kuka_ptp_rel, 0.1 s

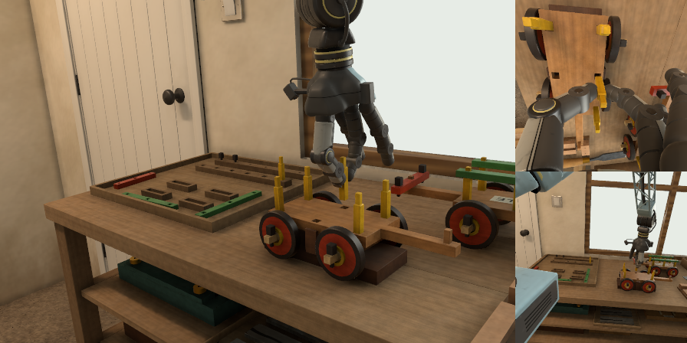R joints 38 47 11 92 -8 37 -32, 723 -365 962, 11 1 -99, 99 12 11, 5, tips 0 -16 175, 30 97 176, 0 12 178, -30 96 176. Torso joints 603. Camera 123 -890 1181, 60 76 -26, 77 -63 -6

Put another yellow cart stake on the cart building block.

PTP_REL {A1 -0.07, A2 0.32, A3 -0.10, A4 0.13, A5 -0.04, A6 -0.47, A7 0.03}
GRIP(0.0)
